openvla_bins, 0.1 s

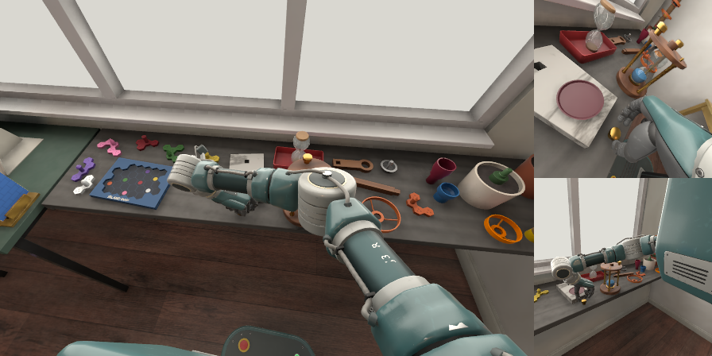R -84 89 704, 0 60 80, 100 -6 5, 34, tips 14 23 124, 24 72 126, 7 72 126, -10 40 66, -21 39 59. Base. Camera 660, 0 -60 -80

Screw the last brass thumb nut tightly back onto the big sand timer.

128 131 132 128 128 128 91 128 128 128 128 128 128 128 128 128 128 128 128 128 128 128 128 128 128
